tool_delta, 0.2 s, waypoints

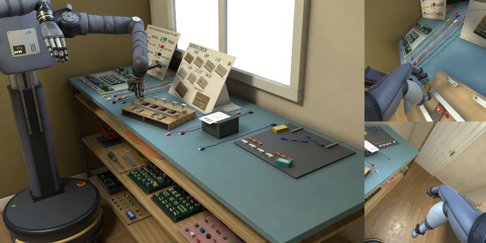R -505 376 1588, 0 100 0, 52 0 -85, 96, tips 15 -12 123, 21 106 124, 4 106 125, -13 107 122, -28 104 102. L -243 680 1912, 1 100 0, 42 0 -91, 25, tips 15 -26 124, 24 -67 125, 6 -67 126, -10 -40 65, -22 -39 58. Base. Camera 1544, -2 40 92, 100 5 0

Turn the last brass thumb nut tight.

R500500500t500500500 L500500500500499403499t500500500i500501500m500500500r500500500l500500502 B499500500
